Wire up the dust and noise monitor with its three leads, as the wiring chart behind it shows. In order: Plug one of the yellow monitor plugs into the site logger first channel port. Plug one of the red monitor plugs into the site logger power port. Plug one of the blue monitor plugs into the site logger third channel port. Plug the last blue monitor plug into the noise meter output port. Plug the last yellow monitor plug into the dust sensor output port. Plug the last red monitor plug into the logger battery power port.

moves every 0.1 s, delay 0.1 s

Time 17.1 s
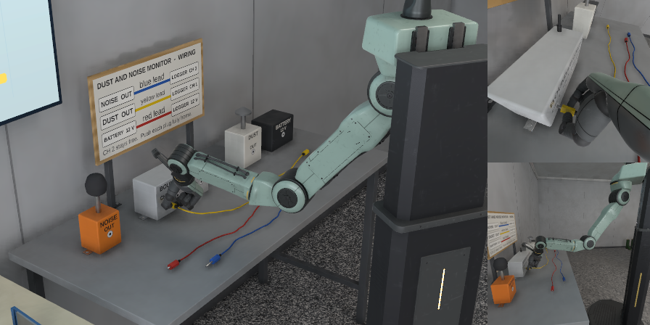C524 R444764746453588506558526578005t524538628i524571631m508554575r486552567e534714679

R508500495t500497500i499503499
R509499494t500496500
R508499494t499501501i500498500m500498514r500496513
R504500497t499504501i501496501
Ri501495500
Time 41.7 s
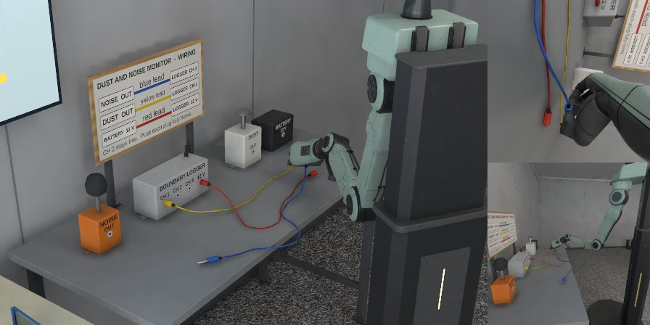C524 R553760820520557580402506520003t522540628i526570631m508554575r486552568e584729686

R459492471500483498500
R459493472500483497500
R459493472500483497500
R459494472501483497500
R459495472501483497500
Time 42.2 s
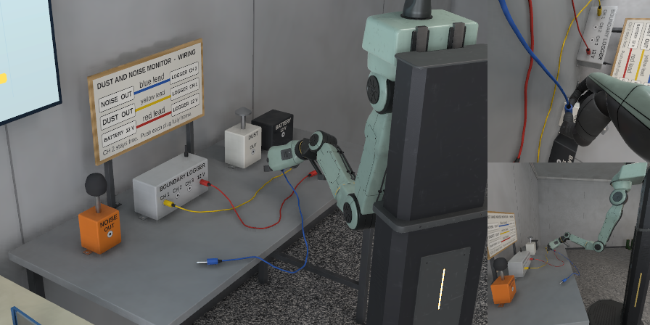C524 R529756804498555583401512489003t522540628i525570631m508554575r486552568e582731681

R459495472500483498500
R459496472500483498500
R459497472500483497500
R458497472500483497500
R458497472500483497500
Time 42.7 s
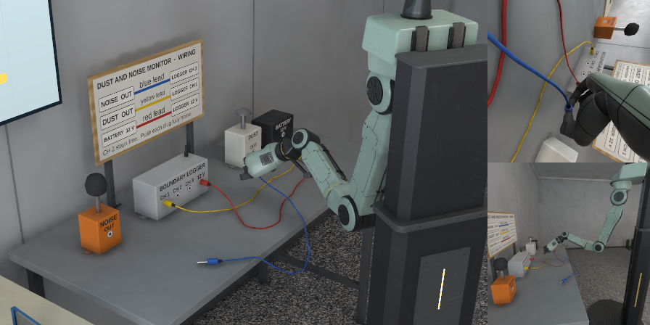C524 R506753788475555580410518459003t522540628i525570631m508554575r486552568e578730680

R459498472500483497500
R459499472500483497500
R459499473500483498500
R460498474500484498500
R463499475500485497500
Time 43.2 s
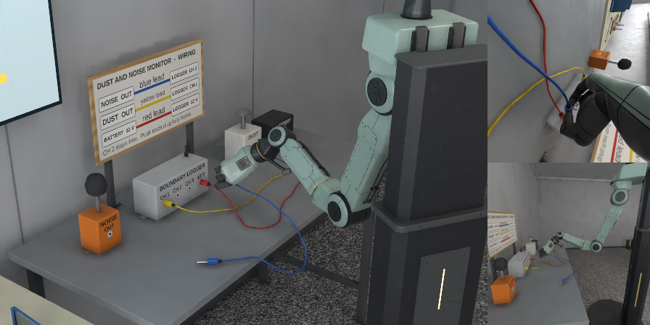C524 R482752772454556569429524434003t522540628i525570631m508554575r486552568e571728683

R471498481500488498500
R481499488499492499500
R491500494499496500500
R497499498t504517492i503483489r500500499
R500499500500499500500t503512494i502487492m500501499r500500498
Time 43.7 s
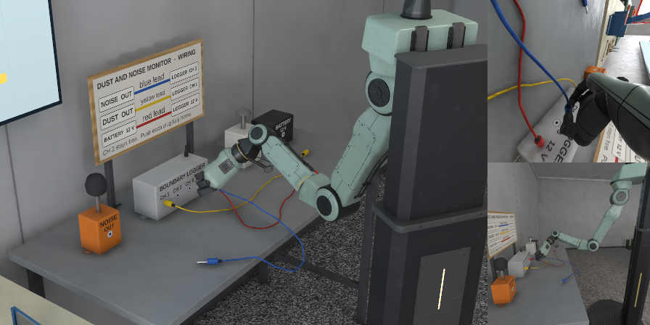C524 R468752762444558560443526422003t522540628i525570631m508554575r486552568e564726686

Rt502509496i502490494
hold
Rm500499501r500500501
hold
R500501500
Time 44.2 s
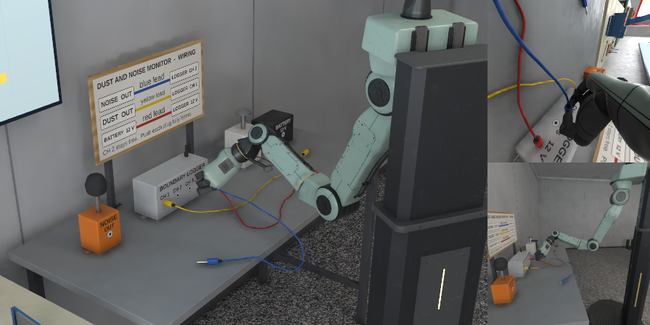C524 R468752762444558559444526421004t523539629i524570631m508555575r486552566e564726686

R499508503
R498516507500499500500
R498521509500498500500
R497521509499498500500
R496513508t501511495i502489493
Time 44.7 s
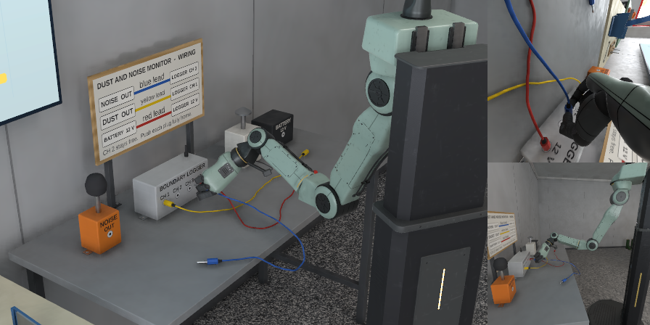C524 R467758765443558558445526420004t523539629i524570631m508554575r486552567e563725688

R494505507500499500500t502514494i503487492
R494501505t502513494
R495500504t501509497i502490495
R495500503
R495500503
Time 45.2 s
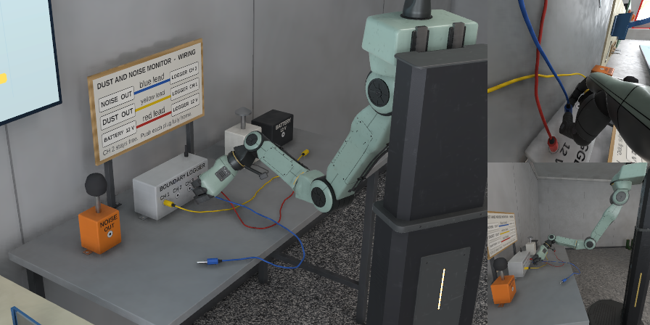C524 R464762769442558557446526419003t523539628i526570631m508554575r486552567e561722692

R495499503t501509496
R496499503
hold
R499500500
hold
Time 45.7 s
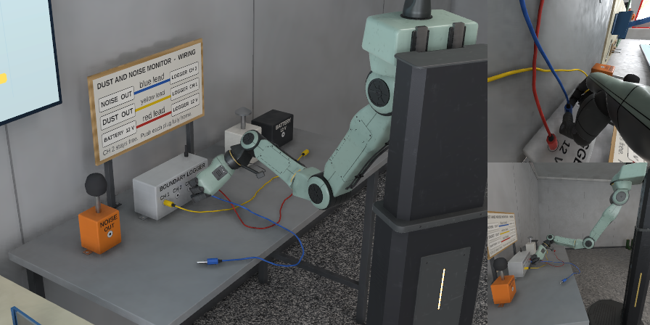C524 R462762770442558557447526419004t523539629i525570631m508554575r486552567e559721694

hold
R496500502
R493500505
R492500506
R492499506t501508497i501492496
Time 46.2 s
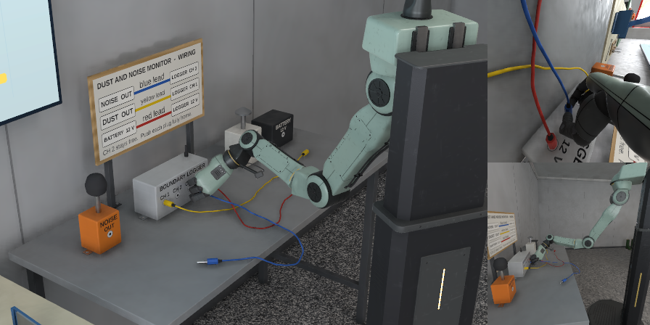C524 R460762771442558557446525419004t523539628i525570631m508554575r486552567e558720695

Rt500503499i500497499
R499500501t499500500i500500501
R500500500t499499500i500501500
R501500500i500501500
R506500496t500499500i500501500
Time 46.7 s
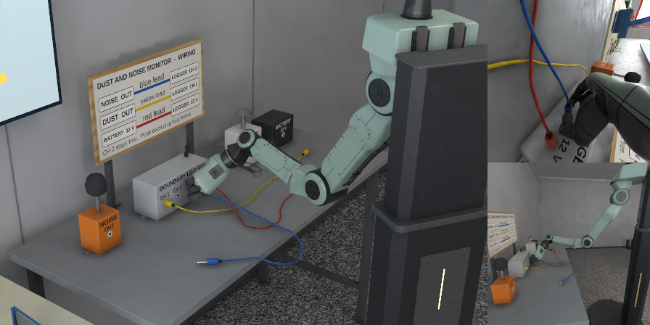C524 R459762772442558557446525419006t523538629i525571631m508554575r486552567e557719696

R511500492t500497500i500503500
R513500491t500496500i500504499
R512500493t499502500i500497499m500498514r500496513
Rt499505500i500495500
hold
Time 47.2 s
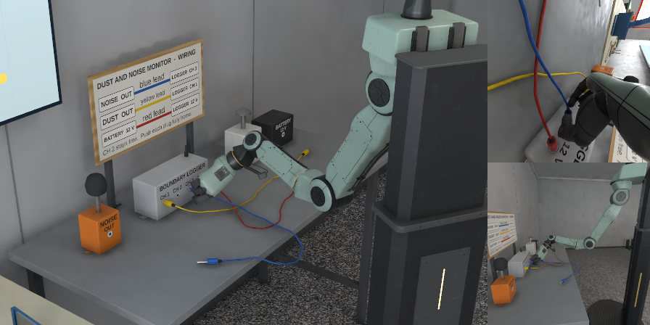C524 R464762768442558557446526420009t523535629i525573630m508553579r487550570e561722692

R499500501t500504500i500495500m500501503
R499500500i500495500
R499500500t500503500i501495500
R498500500t500504500i500500499
R497500501t500505500i500501500
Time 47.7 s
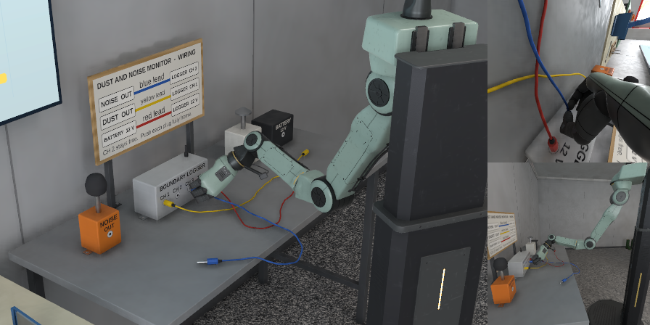C524 R464762768442558557447526419000t523541629i525565631m508552589r486548580e561722692

R496500503t500503498i501495497m500500499r500500499
R495500504t500510495i502486493m500500496r500500497
R492500505t501517490i504479487r500500496
R491500506t502520489i505479487m500500496r500500496
R489500508t501521489m500500496r500500497
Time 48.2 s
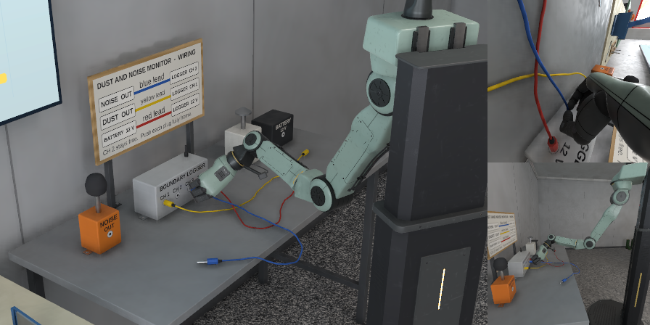C524 R463762769442559557446525419000t524542628i525566631m508553586r486548577e560722693

R488500509m500500496r500500497
R490500508t501521488m500500496r500501497
R492500506
Rm500500496r500501497
hold
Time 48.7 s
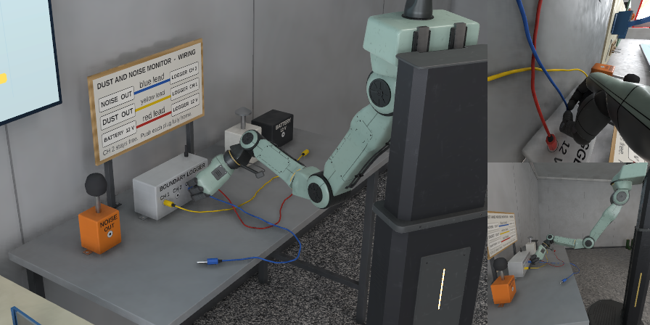C524 R461762770442559557446525419000t524542628i525565631m508553580r486549572e558720695

Rm500501497r500501497
R494500505
R496500503
R499500501m500500499r500502499
R501501500
